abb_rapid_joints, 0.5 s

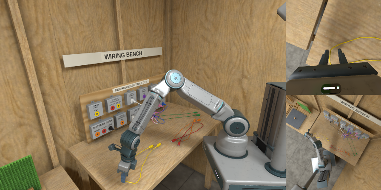R joints 10 51 41 98 -58 44 72, 616 162 40, 20 -4 -98, -19 -98 0, 30. Torso joints 520. Base. Camera 445 765 658, 9 -95 -31, -100 -8 -5
MoveAbsJ [9.9,50.7,41.1,97.6,-58.0,43.9,72.1], vmax, fine, tool0;
g_MoveTo 30.0;
Set_torso [520.3];
Set_base [0.0,0.0,0.0];

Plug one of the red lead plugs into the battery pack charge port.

MoveAbsJ [28.5,42.0,50.1,112.7,-54.2,41.6,54.9], vmax, fine, tool0;
Set_base [0.1,0.0,0.0];
